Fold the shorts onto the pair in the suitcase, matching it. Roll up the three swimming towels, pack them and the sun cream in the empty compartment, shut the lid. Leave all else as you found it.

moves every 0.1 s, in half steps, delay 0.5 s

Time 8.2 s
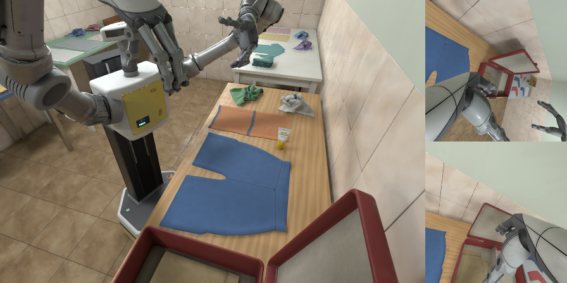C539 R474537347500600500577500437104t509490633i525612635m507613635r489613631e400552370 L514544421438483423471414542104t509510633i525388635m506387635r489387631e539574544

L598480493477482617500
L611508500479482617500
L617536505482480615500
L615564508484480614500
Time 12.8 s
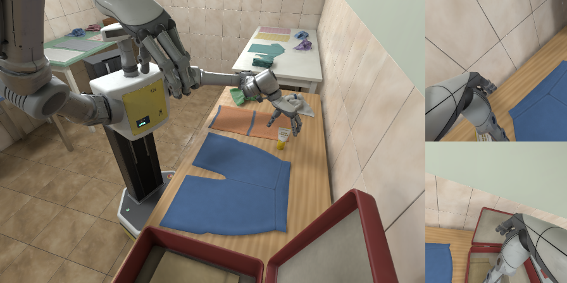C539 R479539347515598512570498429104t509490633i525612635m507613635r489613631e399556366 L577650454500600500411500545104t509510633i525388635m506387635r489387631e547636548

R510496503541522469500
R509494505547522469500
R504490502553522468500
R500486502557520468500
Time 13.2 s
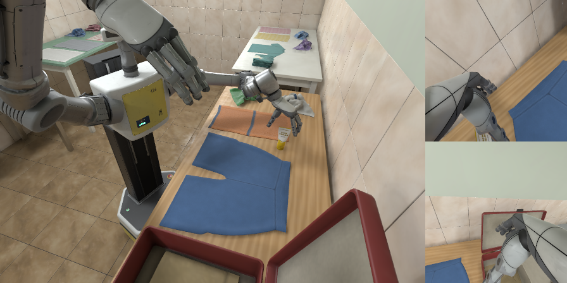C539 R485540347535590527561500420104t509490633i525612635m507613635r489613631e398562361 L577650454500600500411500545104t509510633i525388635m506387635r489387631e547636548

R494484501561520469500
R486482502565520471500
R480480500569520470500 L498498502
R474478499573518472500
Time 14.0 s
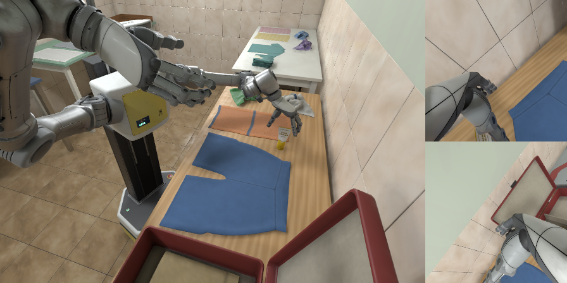C539 R490534349579527555541543419104t509490633i525612635m507613635r489613631e388580350 L577650454500600500411500545104t509510633i525388635m506387635r489387631e547636548

R457478513592498476500
R475468533593488472500e479540492
R506454556587474464500e509536491
R531446567574466458500e541528491
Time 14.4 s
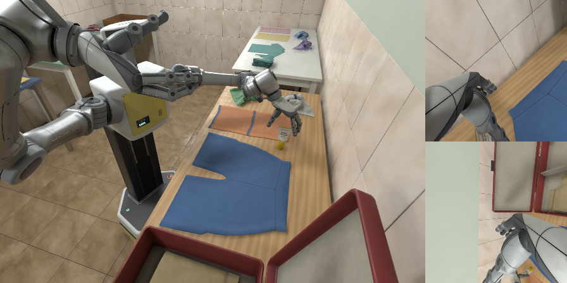C539 R483527348586479546545574449104t509490633i525612635m507613635r489613631e380589347 L577650454500600500411500545104t509510633i525388635m506387635r489387631e547636548

R545450565566468457500e555530492
R544458554564470461500e566524495
R540468538567472465500e566524497
R541484522571476470500
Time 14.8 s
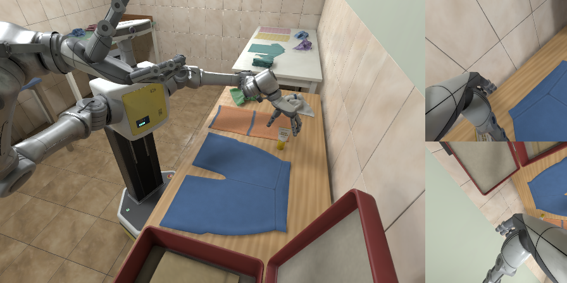C539 R475520350578440517560580507104t509490633i525612635m507613635r489613631e371598345 L577650454500600500411500545104t509510633i525388635m506387635r489387631e547636548

R545504509574478478500
R551522503575482484500e569524505
R556540496576486492500e567524507
R560560495576488498500e567526509
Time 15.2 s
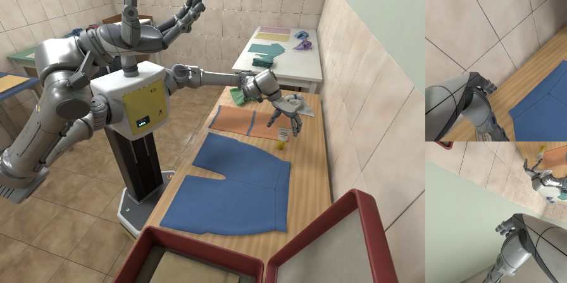C539 R482508361555417493571541557104t509490633i525612635m507613635r489613631e380602344 L577650454500600500411500545104t509510633i525388635m506387635r489387631e547636548

R562580497575494502500e566524511
R563598501573498508500e562518513
R559614508570502515500e562516517
R552626514565506521500e558516518
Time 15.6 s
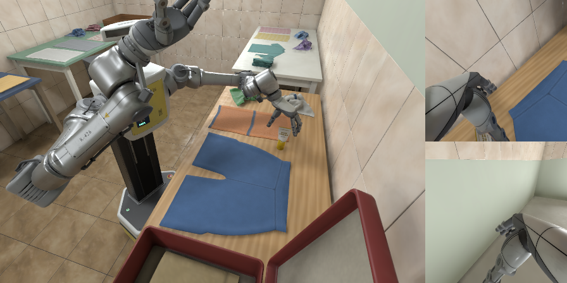C539 R490508362545421459564496577104t509490633i525612635m507613635r489613631e393606344 L577650454500600500411500545104t509510633i525388635m506387635r489387631e547636548

R545638523561510526500e554512518
R538652538558510532500e555514520
R543684566555504546500e563526525
R555706601547488561500e570536531
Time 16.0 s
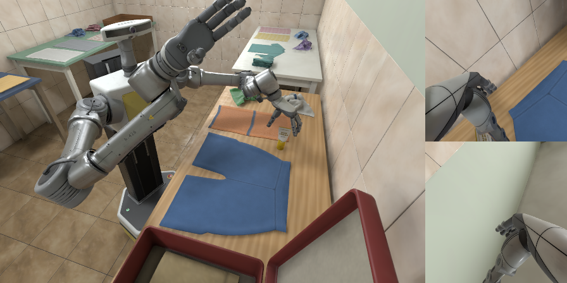C539 R504524358549455425558452566104t509490633i525612635m507613635r489613631e406611346 L577650454500600500411500545104t509510633i525388635m506387635r489387631e547636548

R558704628536470569500e564544533
R546686642529456565500e552546531
R526666650528450557500e543546529
R505650652526448554500e539542530
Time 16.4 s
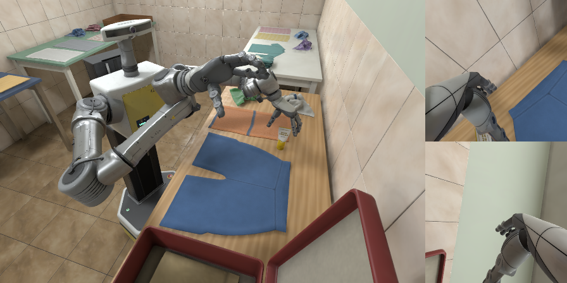C539 R515556361548504412569437535104t509490633i525612635m507613635r489613631e417614350 L577650454500600500411500545104t509510633i525388635m506387635r489387631e547636548

R486636650526448550500e535542530
R469618644525452546500e529540527
R454604636525454542500e527540529
R445588627522458538500e523538526
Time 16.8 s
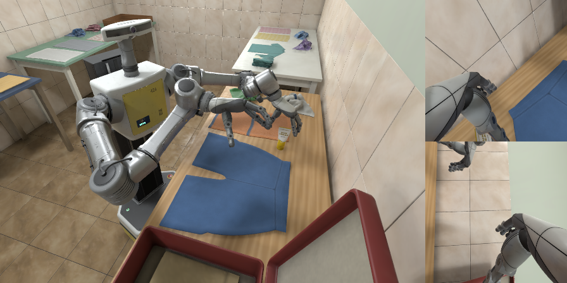C539 R528607388545556430589469533104t509490633i525612635m506613635r489613631e430623356 L577650454500600500411500545104t509510633i525388635m506387635r489387631e547635548

R440572617522460534500e521532526
R437558605520464532500
R436548594519468528500
R438538581517472526500
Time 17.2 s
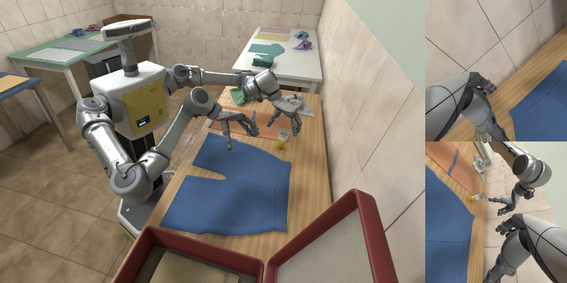C539 R525639422539583459579494561104t509490633i525612635m506613635r489613631e438632363 L577650455500600500411500545104t509510633i525388635m506387635r489387631e547635548

R441530569515474523500
R448522558514478519500
R455514547512482515500
R462510536509486513500
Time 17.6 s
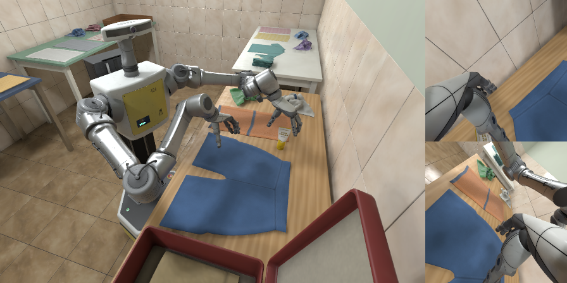C539 R512657449523596481558502582104t509490633i525612635m506613635r489613631e443639369 L577650455500600500411500545104t509510633i525388635m506387635r489387631e547635548

R471508527507490509500
R480504518505494506500e502500502
R489500507502496504500e502496500
hold
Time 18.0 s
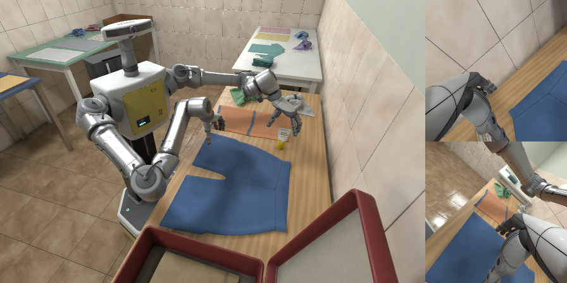C539 R498666465508600494540502591104t509490633i525612635m506613635r489613631e446645373 L577650455500600500411500545104t509510633i525388635m506387635r489387631e547635548

R498498500
hold
hold
hold
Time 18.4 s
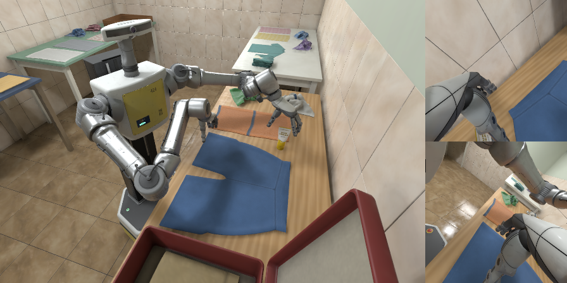C539 R492668472501600500533500594104t509490633i525612635m506613635r489613631e447646375 L577650454500600500411500545104t509510633i525388635m506387635r489387631e547636548

hold
R496498500
R494496501
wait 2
R499502508t500501500i500499500m500499500r500499500 L498506500500498500500t500499500i500501500m500501500r500501500
R500504516t501504501i500496501m500496500r500496500 L500514500t501496501i500504501m500504500r500504500
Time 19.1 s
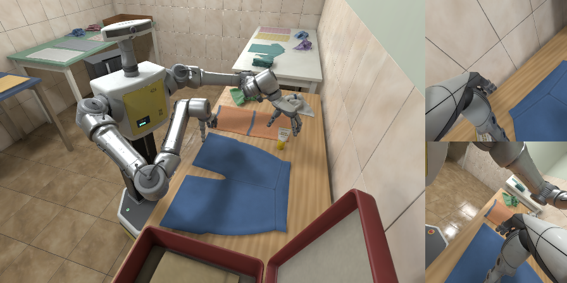C539 R491668472500600500532500595104t509490633i525612635m506613635r489613631e447646375 L577650454500600500411500545104t509510633i525388635m506387635r489387631e547636548

R501506526t501507500i500493500m500492500r500493500 L504524498500498500500t501493500i500507500m500508500r500508500
R502510536t501509500i500491500m500490500r500490500 L506532497500496500500t501491500i500509500m500510500r500510500
R503516544t502510500i500490500m500489500r500489500 L508542497500494500500t502490500i500510500m500511500r500510500
R503520550t502510500i500490500m500489500r500489500 L510550497500494500500t502490500i500510500m500511500r500510500
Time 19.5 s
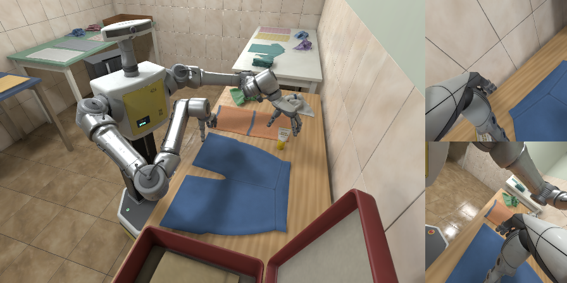C539 R491667473500600500532500595104t509490633i525612635m506613635r489613631e447646375 L577650455500600500411500545104t509510633i525388635m506387635r489387631e547636548

R505522550t502510500i500490500m500489500r500490500 L510552497502494500500t502490500i500510500m500511500r500511500
R505526548500498498500t502511500i500489500m500490500r500490500 L510552497502494500500t502489500i500511500m500511500r500511500
R503528546t502511500i500490500m500490500r500489500 L510552497500494498500t502489500i500511500m500510500r500511500
R503528544t500510500i500495500m500497500r500494500 L510552497t500490500i500505500m500503500r500505500
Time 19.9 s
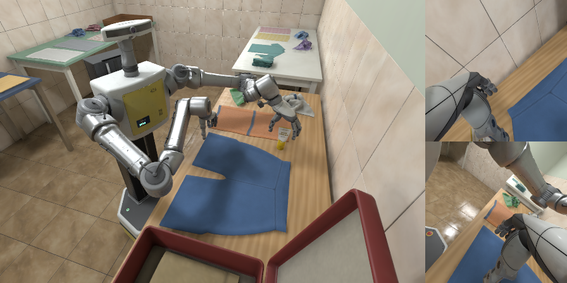C539 R492670479500600500532500595088t510499634i525603635m506603635r489604631e450647379 L579657454500600500410500543088t510501634i525397635m506397635r489396631e547639548

R505532542t500499500i500500499r500499500 L510552497500496500500t500501500i500500499m500501500r500501500
R504534540t500499500i500498500m500498500r500499500 L508552497500494500500t500501500i500501500m500502500r500501500
R506536538t500504500i500496500m500498500 L510552497500492498500t500496500i500504500m500502500r500502500
R506538534t501521497i499488499m500494499r500498500 L510550497500494498500t501480497i499512499m500506499e493520495
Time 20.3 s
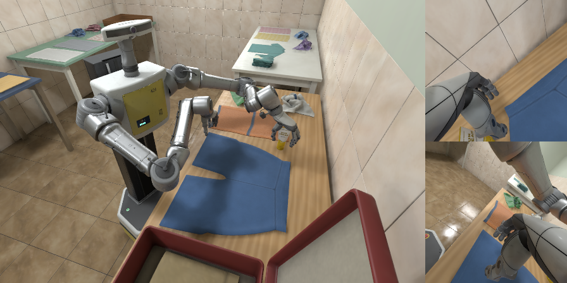C539 R494675490500600500531500595061t512512634i525589636m506590635r489591631e456650388 L582669453499600501408499539061t512488634i525411636m506411635r489410631e546645547

R503536528t500501500i500499500m500498500 L508544499500496500500t500499500i500501500m500501500
R502532522i500503500 L506534497500496500500
R500524516 L504528498
R499516510 L502518498500498498500
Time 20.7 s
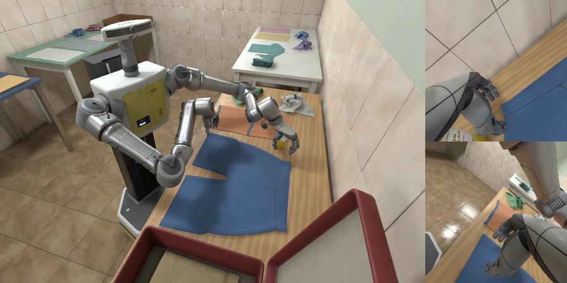C539 R495683500500600500531501595054t513515634i525586635m506586635r489586631e458655396 L584681453499600501406499535054t513485634i525414635m506414635r489414631e544651547

R499508506 L500508500
hold
hold
hold
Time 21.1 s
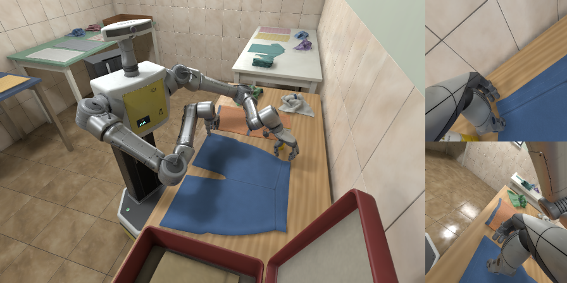C539 R497691505500600500531500595047t514520634i524583635m506584635r489585631e459659401 L587691452499600501405499531048t514480634i525417635m506416635r489415631e542655546

hold
hold
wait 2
R498502498 L498500498
R498506498 L498504498
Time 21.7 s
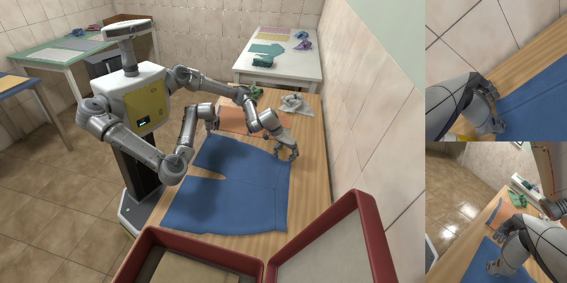C539 R497693507500600500531500595050t513518634i524584635m506584635r489585631e459661403 L587693452500600501405500531050t513482634i525417635m506416635r489415631e542657546

R498512500 L496510500
R496516500 L496516500
R496518500 L498518500
R498518500 L498516500
R498514500 L496514500
R498508500 L496510500
R498504500
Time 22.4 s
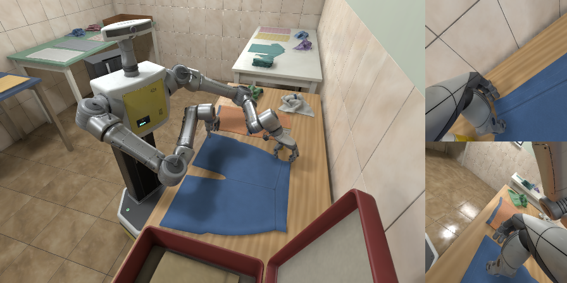C539 R497694506500600500531500595050t513518634i524584635m506584635r489585631e458662403 L587694452500600501405500531050t513482634i525417635m506416635r489415631e542658546

hold
hold
R496498498
L498498500
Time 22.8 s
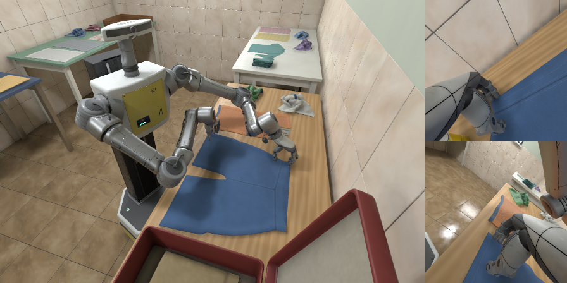C539 R497698507500600500531500595050t513518634i524584635m506584635r489585631e457664403 L587698452500600501405500531050t513482634i525417635m506416635r489415631e541660546

R498502500 L498502500
R498506500 L498504500
L498502498
hold
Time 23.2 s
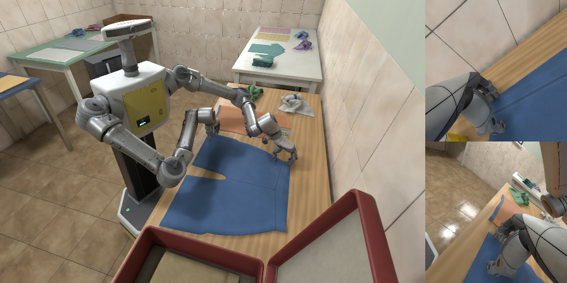C539 R497699507500600500531500595050t513518634i524584635m506584635r489585631e457664403 L587699452500600501405500531050t513482634i525417635m506416635r489415631e540660546

hold
hold
R498502500 L496502500
R498506500 L496504500
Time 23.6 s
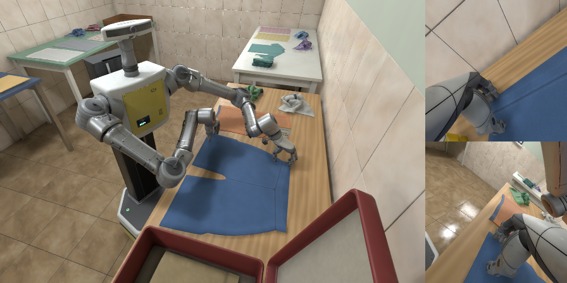C539 R497700507500600500531500595050t513518634i524584635m506584635r489585631e457665403 L587700452500600501405500531050t513482634i525417635m506416635r489415631e540660546

L498502500
hold
hold
R498502500 L498502500
R498504500 L498504500
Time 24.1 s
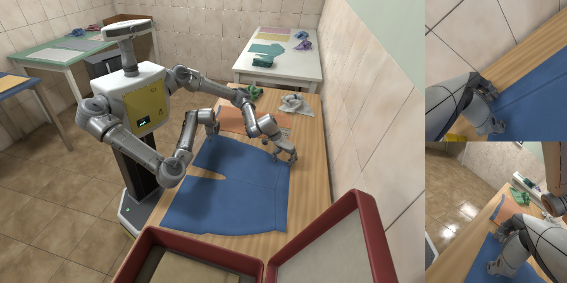C539 R497701506500600500531500595050t513518634i524584635m506584635r489585631e457665403 L587700452500600501405500531050t513482634i525417635m506416635r489415631e540661546

hold
R498502498m500501500 Li500499500
hold
hold
R498502498t500502500i501499500m500499500r500498500 L494502501t500499500i500501500m500501500r500502500
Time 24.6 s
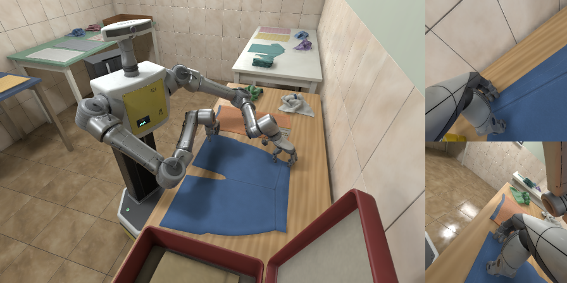C539 R497701507500600500531500595050t513517634i524584635m506584635r489585631e457665403 L587701452500600501405500531050t513482634i525417635m506416635r489415631e540661546

R495502494t501505500i500496500m500496500r500495500 L492502503t501496500i500504500m500505500r500505500
R495502492r500495500 L492500503
R495502494i500496500m500496500r500495500 L492500503t501496500i500504500r500505500
R495502494t500503500i500496500m500496500r500495500 L492502503t501496500i500504500m500505500r500505500
R495502494t500503500i500496500m500496500r500495500 L492502503i500504500r500505500
R495502494t500503500i500496500m500496500r500495500 L490500503t501497500i500504500m500504500r500505500
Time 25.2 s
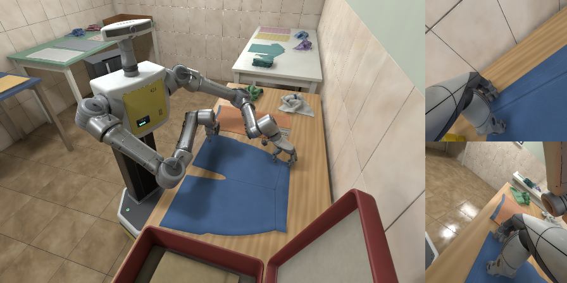C539 R497701506500600500531500595050t513518634i525584635m506584635r489584631e456665403 L587701452500600500405500531050t513482634i525416635m506416635r489416631e540661546

R495502494t500503500i500496500m500496500r500495500 Lt501497500i500504500m500505500r500505500
R493502493i500496500m500496500r500495500 L492502501t501497500i500504500r500505500
R493502493t500503500i500496500m500496500r500495500 L490502501t501497500i500505500m500504500r500505500
R495502494i500496500m500496500r500495500 L490500503t501496500m500505500r500505500
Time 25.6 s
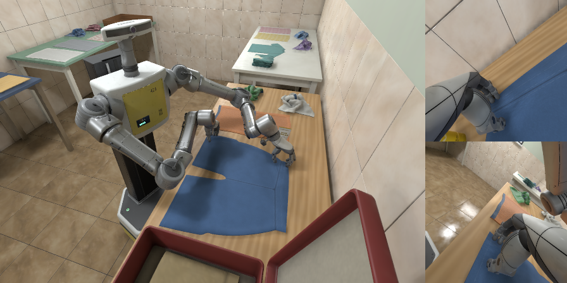C539 R497701505500600500531500595041t514522634i525580635m506579635r489578631e456665402 L586701453500600500405500531041t514478634i525421635m506421635r489422631e540662547

R495502494t500503500i500496500m500496500r500495500 L492500503i500505500r500505500
R495502492i500496500m500496500r500495500 L492502503t501496500i500505500m500505500r500505500
R495502492t500502500i500496500m500496500r500495500 L492502503i500505500m500505500r500505500
R495502494t500502501i500496500m500496500r500495500 L490502503t501496500i500505500m500505500r500505500
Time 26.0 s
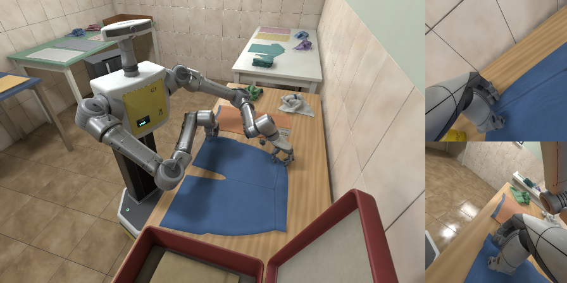C539 R496701504500600500531500595032t515526634i525575635m506574635r489572631e455665401 L585701453500600500405500531033t514475634i525425635m506427635r489429631e539662547

R495502494t500502501i500496500m500496500r500495500 Lt501496500i500506500m500505500r500505500
Rt500503500i500496500m500496500r500494500 L494502501i500506500m500505500r500505500
Rt501504500i500496500m500495500r500494500 L494502501500500502500t501496501i500506500m500505500r500505500
Ri500496500m500495500r500494500 Lt501496501i500507500m500505500r500505500
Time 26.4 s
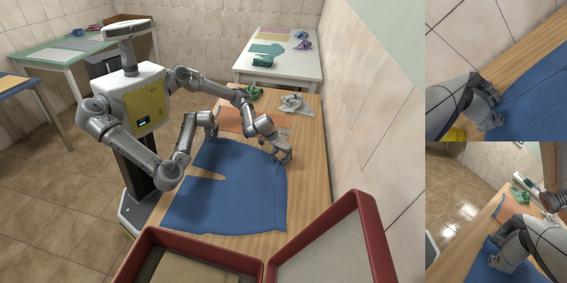C539 R496701503500600500531500595025t515529634i525571635m506571635r489566631e455665399 L584701453500600500405500531025t515471634i525429635m506431635r489434631e539662548

Rt501504500i500495500m500495500r500494500 Lt501495500i500507499m500506500r500506500
Rt501505500i500495500m500495500 Lt501492499i500508499m500506499
Rt501506500i500494500m500495500r500497499 Lt501492499i500508499m500506499
Rt501506500i500494500m500494500 Lt501492499m500506499
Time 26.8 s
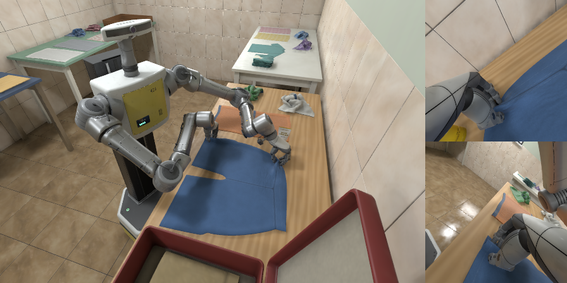C539 R495701502500600500531500595016t516533634i525566635m506566635r489559632e454665399 L583701454500600500405500531015t516467634i525435636m506437635r489441632e539662548

Rt501503500i500493500m500494500 Lt501495499i499503499m500502499
Ri500493499m500493499 Lt503478493i497511496m499507497
Rt502512497i499494498m500496498 Lt505462484i495519491m499512494
Rt504529490i497486494m499492496 Lt507452475i494524488m499515492
